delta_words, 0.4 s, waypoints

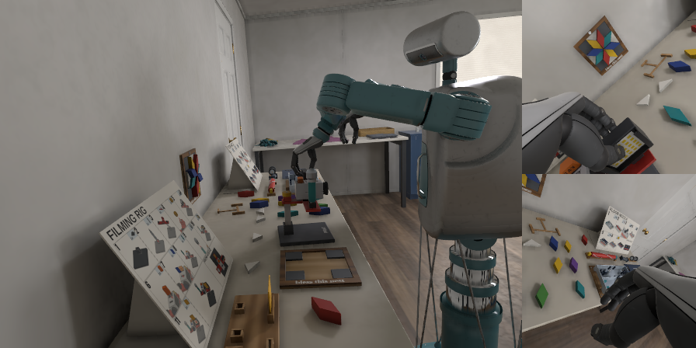R 356 168 1417, -1 100 0, -54 0 84, 31, tips 15 24 124, 24 69 126, 7 70 125. L 138 250 1222, -3 100 2, 100 3 -3, 14, tips 16 -30 124, 23 -59 126, 6 -59 125. Base. Camera 454, -2 19 98, 100 8 0

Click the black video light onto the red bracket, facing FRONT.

R left 1 close 1t499500500i500500500m500500500 L right 1 down 20 away 1 tipnear 1 close 14t502477491i498513496m499510495 B500500500
